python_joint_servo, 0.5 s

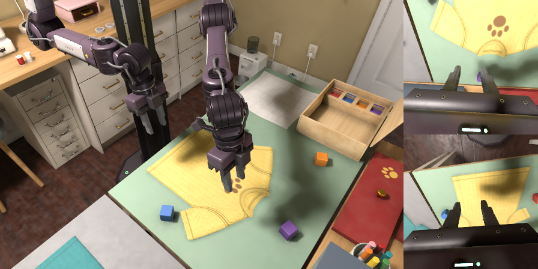R joints -11 11 -33 112 -17 -84 24, 352 -31 167, 19 10 -98, -47 88 0, 40. L joints 28 -3 -22 63 9 -82 41, 611 107 167, 18 9 -98, -47 88 0, 40. Torso joints 944. Base. Camera 978 -103 759, -66 23 -72, 33 94 -1
right.servo_j([-0.195, 0.197, -0.575, 1.959, -0.298, -1.469, 0.418])
right.gripper.move(0.040)
left.servo_j([0.493, -0.051, -0.383, 1.097, 0.153, -1.430, 0.708])
left.gripper.move(0.040)
torso.move(0.944)
base.move(0.000, 0.000, 0.000)

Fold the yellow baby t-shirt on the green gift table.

right.servo_j([-0.193, 0.199, -0.581, 1.953, -0.281, -1.463, 0.407])
left.servo_j([0.493, -0.052, -0.383, 1.092, 0.156, -1.426, 0.705])
torso.move(0.897)
